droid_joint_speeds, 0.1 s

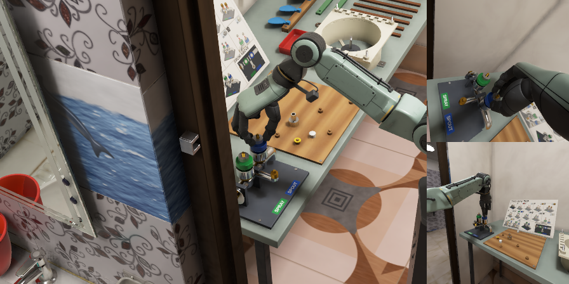R joints -66 6 112 24 -85 -35, 183 488 145, -1 5 -100, -28 96 5, 19, tips 19 36 149, 31 73 150, 8 75 149, -13 48 78. Torso joints 789. Camera -1084 283 1347, 71 18 -68, 15 -98 -10

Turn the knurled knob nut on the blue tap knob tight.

[-0.20, -0.15, 0.18, -0.51, 0.25, 0.76, 0.97, 0.007, 0.012, -0.006, 0.000, 0.000, 0.000, 0.000, 0.000, 0.000, 0.000, 0.010, -0.010, 0.000]
